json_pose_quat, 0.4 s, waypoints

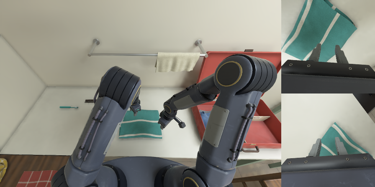R 370 -151 126, 0 2 -100, -71 71 2, 38. L 466 49 127, 1 3 -100, 83 55 2, 39. Base. Head 0 50. Camera 50 -1 822, 64 0 -77, 0 -100 0
{"right": {"position": [0.370, -0.151, 0.126], "rotation": [0.003, -0.382, 0.924, 0.011], "gripper": 0.038}, "left": {"position": [0.466, 0.049, 0.127], "rotation": [0.003, -0.472, -0.882, -0.013], "gripper": 0.039}, "base": [0.000, 0.000, 0.000], "head": [0.000, 0.874]}

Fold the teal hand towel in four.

{"right": {"position": [0.360, -0.144, 0.103], "rotation": [0.006, -0.205, 0.978, 0.026]}, "left": {"position": [0.506, -0.031, 0.107], "rotation": [0.001, -0.252, -0.967, -0.027]}, "head": [-0.003, 0.872]}
